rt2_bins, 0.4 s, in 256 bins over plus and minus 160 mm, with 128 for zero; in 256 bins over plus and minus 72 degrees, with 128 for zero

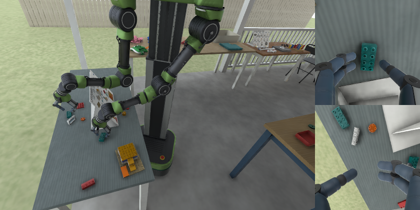R 377 -514 171, 0 0 -100, -26 96 0, 37, tips 0 -27 129, 12 26 131, -12 26 130. L 400 -287 38, 0 0 -100, 20 -98 0, 48, tips 0 33 145, 12 -32 147, -12 -32 146. Base. Camera 968 158 879, -75 -12 -65, -22 97 8

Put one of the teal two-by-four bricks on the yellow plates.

0 128 128 128 128 128 128 182 128 128 128 128 128 128 128 128 128 128 127 122 128 128 128 185 128 124 128 128 133 128 128 133 128 128 128 128
